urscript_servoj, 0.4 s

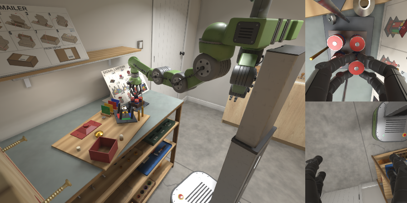R joints 73 -60 95 76 123 144 -40, 164 -464 89, 0 0 -100, 0 100 0, 126, tips 18 -74 147, 18 74 147, -18 74 147, -18 -74 147. L joints -3 49 23 25 142 119 -22, 691 156 91, 2 -3 -100, 97 26 1, 2, tips 19 9 145, 18 -9 145, -18 -12 145, -18 13 146. Torso joints 741. Base. Camera -237 794 635, 66 -58 -48, -65 -76 3
servoj([1.2714, -1.0430, 1.6496, 1.3334, 2.1395, 2.5209, -0.7035]) # right
rq_move(0) # right
set_thumb([0.018, -0.074, 0.147]) # right
set_index([0.018, 0.074, 0.147]) # right
set_middle([-0.018, 0.074, 0.147]) # right
set_ring([-0.018, -0.074, 0.147]) # right
servoj([-0.0549, 0.8600, 0.3999, 0.4414, 2.4726, 2.0720, -0.3814]) # left
rq_move(251) # left
set_thumb([0.019, 0.009, 0.145]) # left
set_index([0.018, -0.009, 0.145]) # left
set_middle([-0.018, -0.012, 0.145]) # left
set_ring([-0.018, 0.013, 0.146]) # left
set_torso([0.741])
set_base([0.000, 0.000, 0.0000])

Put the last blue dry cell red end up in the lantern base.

servoj([-0.0565, 0.8645, 0.3703, 0.4453, 2.4902, 2.0397, -0.3619]) # left
rq_move(255) # left
set_thumb([0.018, 0.000, 0.141]) # left
set_index([0.018, 0.005, 0.138]) # left
set_middle([-0.018, 0.003, 0.138]) # left
set_ring([-0.018, -0.003, 0.139]) # left
set_base([0.000, 0.000, 0.0001])
